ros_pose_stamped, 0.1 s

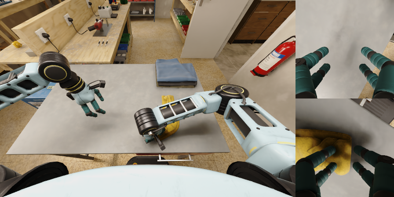R 270 -33 143, 10 -17 -98, -50 84 -20, 32, tips 18 -24 131, 19 24 131, -19 24 131, -19 -24 131. L 357 229 266, 0 -14 -99, -94 -34 5, 58, tips 19 37 131, 19 -37 131, -19 -37 131, -19 38 131. Base. Head 0 55. Camera 125 1 661, 57 0 -82, 0 -100 0
right_pose: {position: {x: 0.2696, y: -0.0326, z: 0.1433}, orientation: {x: -0.265, y: 0.959, z: -0.098, w: 0.027}}
right_gripper: {position: 0.0317}
right_thumb: {thumb_x: 0.0180, thumb_y: -0.0240, thumb_z: 0.1311}
right_index: {index_x: 0.0186, index_y: 0.0239, index_z: 0.1308}
right_middle: {middle_x: -0.0186, middle_y: 0.0238, middle_z: 0.1311}
right_ring: {ring_x: -0.0186, ring_y: -0.0238, ring_z: 0.1310}
left_pose: {position: {x: 0.3568, y: 0.2292, z: 0.2658}, orientation: {x: 0.818, y: -0.571, z: 0.041, w: 0.058}}
left_gripper: {position: 0.0584}
left_thumb: {thumb_x: 0.0190, thumb_y: 0.0375, thumb_z: 0.1314}
left_index: {index_x: 0.0186, index_y: -0.0371, index_z: 0.1309}
left_middle: {middle_x: -0.0186, middle_y: -0.0373, middle_z: 0.1314}
left_ring: {ring_x: -0.0186, ring_y: 0.0376, ring_z: 0.1311}
base: {forward: 0.0000, left: 0.0000, turn_left: 0.000}
head: {pan: -0.001, tilt: 0.959}

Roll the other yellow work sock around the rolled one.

right_pose: {position: {x: 0.2696, y: -0.0322, z: 0.1535}, orientation: {x: -0.265, y: 0.959, z: -0.098, w: 0.027}}
right_gripper: {position: 0.0323}
right_thumb: {thumb_x: 0.0179, thumb_y: -0.0240, thumb_z: 0.1311}
right_index: {index_x: 0.0186, index_y: 0.0240, index_z: 0.1308}
right_middle: {middle_x: -0.0186, middle_y: 0.0241, middle_z: 0.1314}
right_ring: {ring_x: -0.0186, ring_y: -0.0242, ring_z: 0.1314}
left_pose: {position: {x: 0.3566, y: 0.2292, z: 0.2659}, orientation: {x: 0.818, y: -0.571, z: 0.041, w: 0.058}}
left_gripper: {position: 0.0583}
left_thumb: {thumb_x: 0.0190, thumb_y: 0.0380, thumb_z: 0.1309}
left_index: {index_x: 0.0186, index_y: -0.0377, index_z: 0.1309}
left_middle: {middle_x: -0.0186, middle_y: -0.0379, middle_z: 0.1308}
left_ring: {ring_x: -0.0186, ring_y: 0.0380, ring_z: 0.1310}
base: {forward: 0.0000, left: -0.0002, turn_left: 0.000}
